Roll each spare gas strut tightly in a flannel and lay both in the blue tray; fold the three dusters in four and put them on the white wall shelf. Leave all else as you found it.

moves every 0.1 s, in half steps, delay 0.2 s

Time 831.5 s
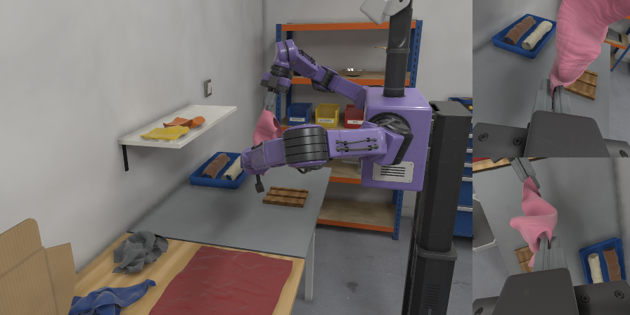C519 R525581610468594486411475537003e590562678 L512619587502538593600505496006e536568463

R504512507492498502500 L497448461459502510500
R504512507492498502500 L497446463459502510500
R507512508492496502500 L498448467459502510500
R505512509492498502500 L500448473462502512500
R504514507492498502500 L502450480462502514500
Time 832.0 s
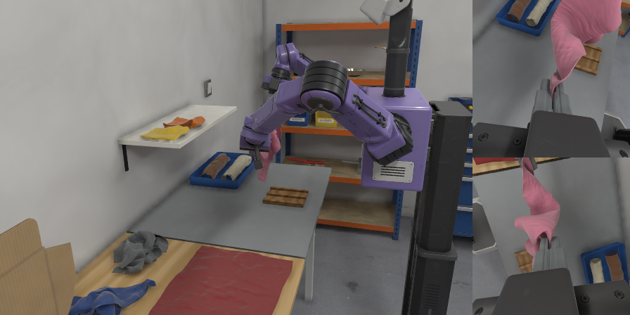C519 R525583611467592480410475536003e593565681 L512608579499562578599511493005e546536470

R504514505490500501500 L504452486463502515500e582418571
R504514505490500501500 L506454492463502517500e581428576
R504514505490500501500 L508454493465502517500e580440572
R504514505490500503500 L509452495465502515500e572454564
R504514505490500503500 L509452495467502514500e550472539
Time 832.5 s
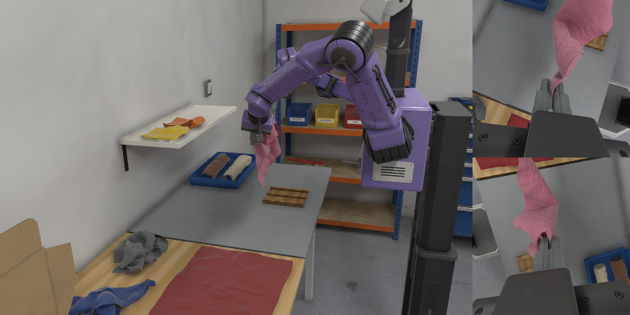C519 R526586613466590474410477537003e597569683 L512597575492580559598518488005e563517483

R502514506490500503500 L508454493465502515500e526488515
R502514506492500500500 L506452494467502514500e511496503
R501514504492500500500 L504454493467502514500e505498503
L503466495476502511500e503498503
hold
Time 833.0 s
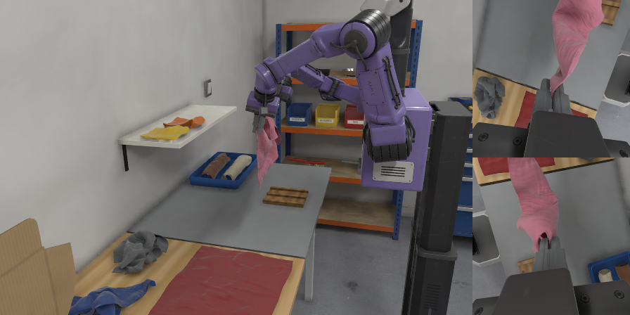C519 R527589614465588468410478538003e601573686 L514587574484591538595525481005e573511491

R501502502498500501500
hold
hold
hold
hold
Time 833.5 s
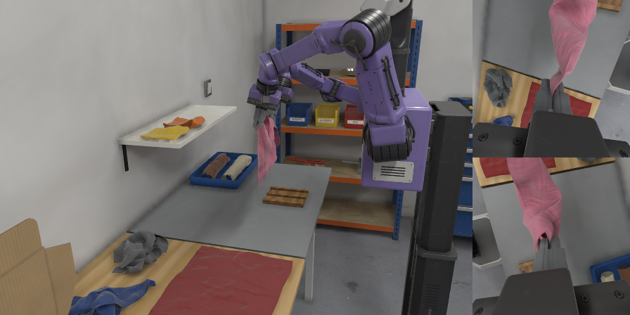C519 R527590614464587466410478538003e602575687 L515584574480593530594527478005e573511492

hold
hold
hold
hold
hold
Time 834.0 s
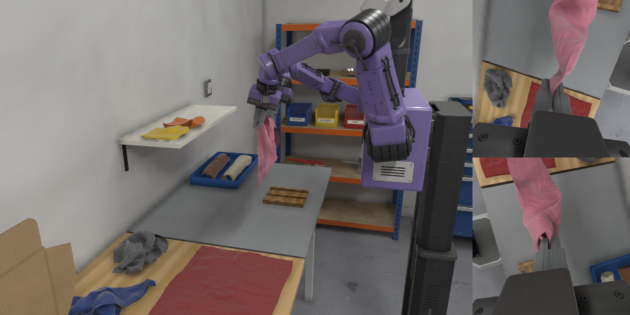C519 R527590614464587466410478538003e602575687 L515584574480593531594527478005e573511491

hold
hold
hold
hold
hold
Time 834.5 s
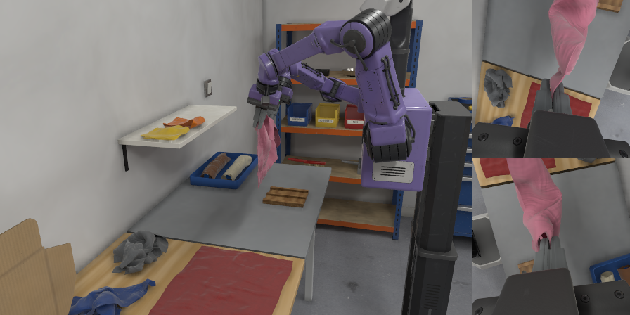C519 R527590614464587466410478538003e602575687 L515584574480593531594527478005e573511491

hold
hold
hold
hold
hold
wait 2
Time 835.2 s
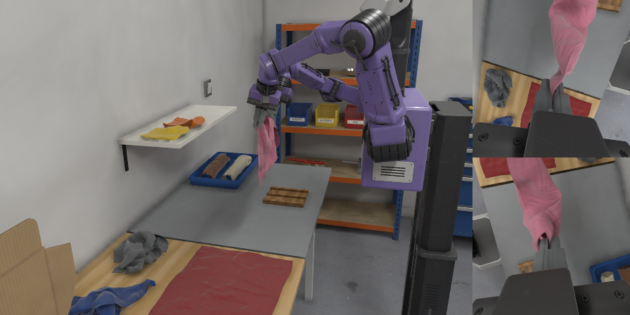C519 R527590614464587466410478538003e602575687 L515584574480593531594527478005e573511491

hold
Le480510483
Le455524463
Le436538448
R499500498 Le427548445
Le424556448
Le423564454
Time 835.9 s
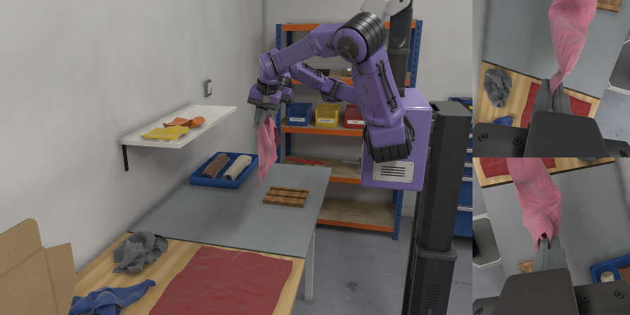C519 R527590615464587466410478538003e602575687 L515584574480593530594527478005e567514487

Le439556464
hold
hold
hold
hold
